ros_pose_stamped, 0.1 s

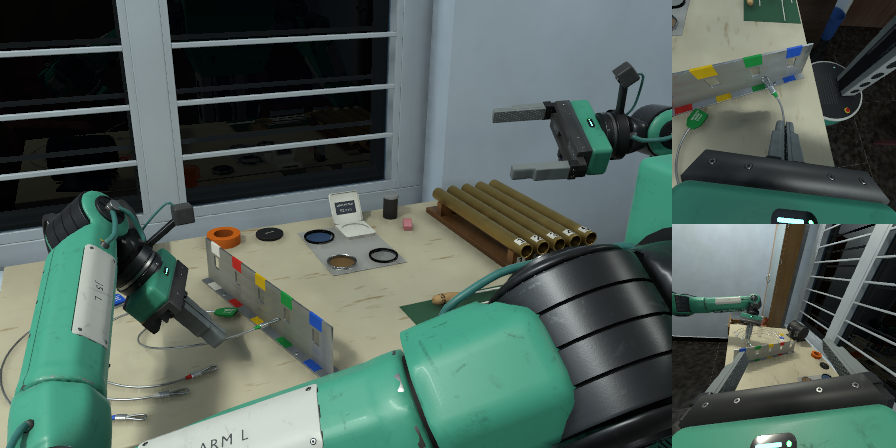R 527 -14 276, 36 93 -7, 86 -30 41, 110. L 531 417 62, -16 -63 -76, -97 25 0, 2. Camera -188 532 528, 85 -34 -40, -37 -93 0
right_pose: {position: {x: 0.5272, y: -0.0140, z: 0.2765}, orientation: {x: -0.504, y: -0.531, z: -0.630, w: 0.259}}
right_gripper: {position: 0.1100}
left_pose: {position: {x: 0.5309, y: 0.4173, z: 0.0623}, orientation: {x: 0.576, y: -0.739, z: 0.212, w: 0.276}}
left_gripper: {position: 0.0016}

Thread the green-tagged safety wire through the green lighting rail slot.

right_pose: {position: {x: 0.5270, y: -0.0139, z: 0.2765}, orientation: {x: -0.504, y: -0.531, z: -0.630, w: 0.259}}
left_pose: {position: {x: 0.5384, y: 0.4087, z: 0.0567}, orientation: {x: 0.576, y: -0.739, z: 0.212, w: 0.276}}
left_gripper: {position: 0.0000}
